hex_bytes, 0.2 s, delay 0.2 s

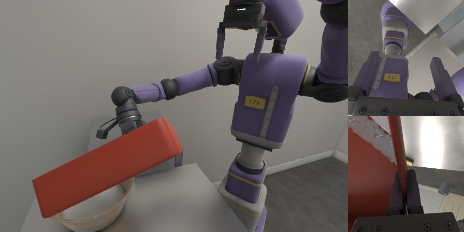R -83 286 388, 35 77 -53, 12 52 84, 3. L 138 15 392, 0 100 0, -82 0 57, 68. Camera 486, 2 39 92, 100 -4 0

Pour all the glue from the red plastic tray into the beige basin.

8117E97E98E477A852FFA800800800800800800000
